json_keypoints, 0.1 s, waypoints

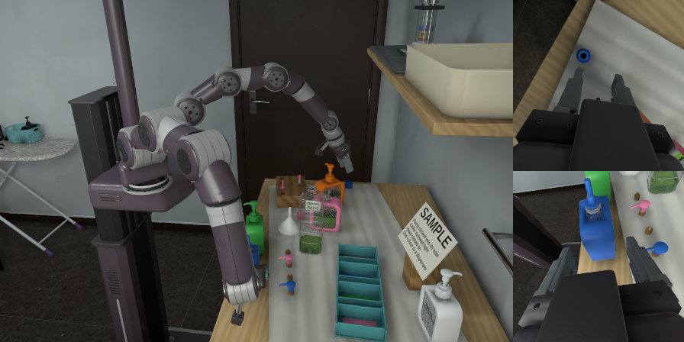R 340 -266 110, -13 86 -49, 99 15 0, 80. L 616 418 127, 35 22 -91, 42 -90 -6, 44. Base. Camera 518 -1069 742, -16 90 -40, 99 17 -3
{"right": {"points": [355.6, -369.1, 169.2, 290.3, -273.5, 110.1, 388.9, -258.5, 109.7]}, "left": {"points": [573.5, 391.3, 236.2, 629.4, 389.1, 125.5, 602.6, 446.6, 129.0]}, "base": [0.0, 0.0, 0.000]}

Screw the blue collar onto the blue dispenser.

{"right": {"points": [355.6, -370.0, 168.8, 290.2, -274.3, 110.0, 388.8, -259.3, 109.5]}, "left": {"points": [587.7, 437.9, 195.9, 643.7, 436.8, 85.1, 616.8, 494.4, 89.2]}, "base": [0.5, 0.2, 0.000]}
